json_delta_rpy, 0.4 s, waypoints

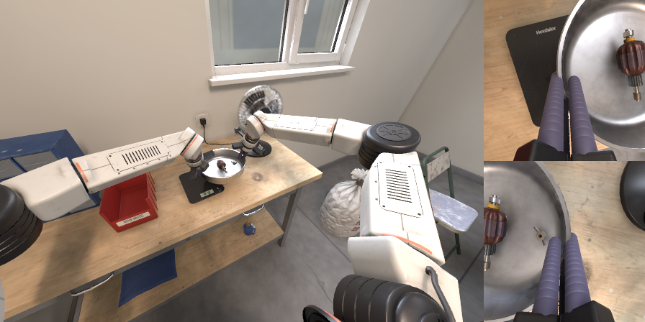R 737 -355 980, 43 10 -90, 79 -52 33, 9. L 724 -136 980, 45 -15 -88, 0 -99 17, 10. Camera 135 -44 1463, 71 -37 -60, -46 -89 0

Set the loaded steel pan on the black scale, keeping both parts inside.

{"right": {"position": {"x": 26.7, "y": 82.4, "z": -6.8}, "rotation": {"roll": 0.5, "pitch": -0.2, "yaw": 0.4}, "grip": 0.00}, "left": {"position": {"x": 26.5, "y": 82.3, "z": -4.6}, "rotation": {"roll": -1.5, "pitch": 0.0, "yaw": 0.0}, "grip": 0.00}}
